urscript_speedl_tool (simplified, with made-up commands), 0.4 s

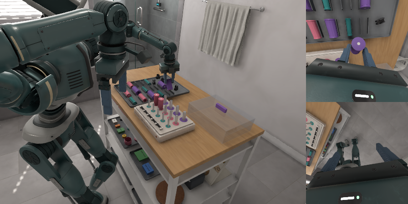R -89 283 463, 0 100 0, -18 0 -98, 110. L 124 530 1094, 8 99 13, 97 -11 22, 36. Base. Camera 662, 2 53 85, 100 -5 0

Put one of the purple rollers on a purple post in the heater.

right: speedl(in_tool([0.000, 0.000, 0.000, 0.00, 0.00, 0.00]), a=5)
right: rq_move(0)
left: speedl(in_tool([-0.208, -0.003, -0.071, -0.01, 0.59, 0.23]), a=5)
left: rq_move(253)
set_base([0.000, 0.000, 0.000])
